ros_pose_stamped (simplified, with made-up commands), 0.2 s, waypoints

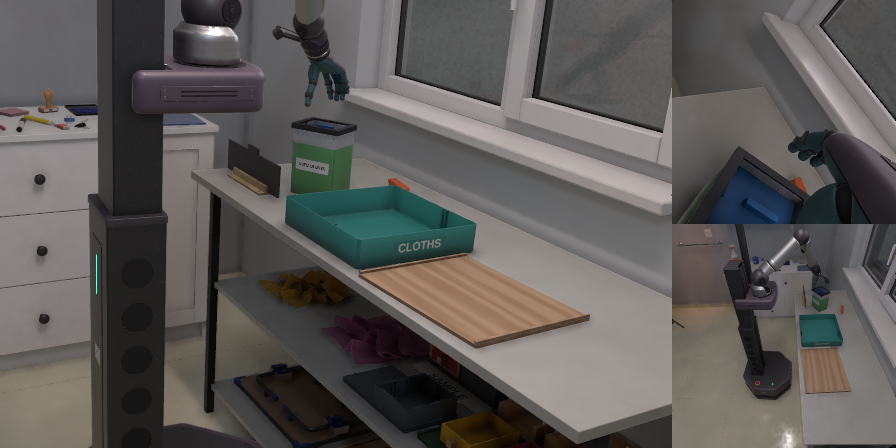R 503 410 252, 0 0 -100, 82 58 0, 96, tips 15 -20 119, 21 114 120, 4 114 120, -13 114 117, -28 111 98. Base. Camera -488 -1629 660, 44 84 -31, 90 -44 7
pose: {position: {x: 0.5029, y: 0.4103, z: 0.2523}, orientation: {x: 0.459, y: 0.889, z: 0.001, w: 0.002}}
gripper: {position: 0.0960}
thumb: {thumb_x: 0.0149, thumb_y: -0.0199, thumb_z: 0.1188}
index: {index_x: 0.0215, index_y: 0.1144, index_z: 0.1197}
middle: {middle_x: 0.0042, middle_y: 0.1143, middle_z: 0.1205}
ring: {ring_x: -0.0128, ring_y: 0.1145, ring_z: 0.1172}
little: {little_x: -0.0280, little_y: 0.1110, little_z: 0.0976}
base: {forward: 0.0000, left: 0.0000, turn_left: 0.000}

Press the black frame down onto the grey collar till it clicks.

pose: {position: {x: 0.4697, y: 0.4168, z: 0.2835}, orientation: {x: 0.458, y: 0.889, z: 0.000, w: 0.002}}
gripper: {position: 0.0956}
thumb: {thumb_x: 0.0148, thumb_y: -0.0216, thumb_z: 0.1169}
index: {index_x: 0.0214, index_y: 0.1151, index_z: 0.1193}
middle: {middle_x: 0.0044, middle_y: 0.1152, middle_z: 0.1198}
ring: {ring_x: -0.0127, ring_y: 0.1154, ring_z: 0.1166}
little: {little_x: -0.0280, little_y: 0.1119, little_z: 0.0970}
base: {forward: 0.0002, left: 0.0001, turn_left: 0.000}
